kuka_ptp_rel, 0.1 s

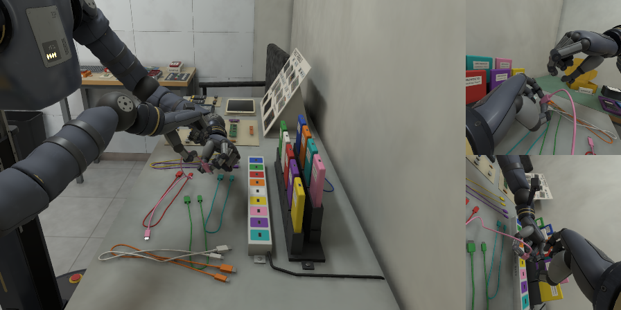R joints 26 46 -57 135 10 -50 12, 442 -56 920, 57 8 -82, 40 84 36, 12, tips 18 27 107, 17 66 108, 7 43 75, -9 40 66, -22 39 60. L joints 25 28 -51 87 126 -37 -44, 454 -46 859, -29 -83 -48, -71 52 -47, 4, tips 17 -33 106, 19 -60 107, 6 -45 63, -10 -43 55, -22 -42 51. Torso joints 705. Base. Camera 536 -781 1265, -3 90 -44, 100 4 1

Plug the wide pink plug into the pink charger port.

R: PTP_REL {A1 -1.00, A2 -2.17, A3 -0.57, A4 -1.42, A5 -2.85, A6 -1.46, A7 0.20}
R: GRIP(6.6)
R: SET_index({index_x 0.3, index_y -1.6, index_z 0.1})
L: PTP_REL {A1 0.02, A2 0.00, A3 -0.06, A4 0.06, A5 -0.06, A6 0.08, A7 0.06}
L: GRIP(0.0)
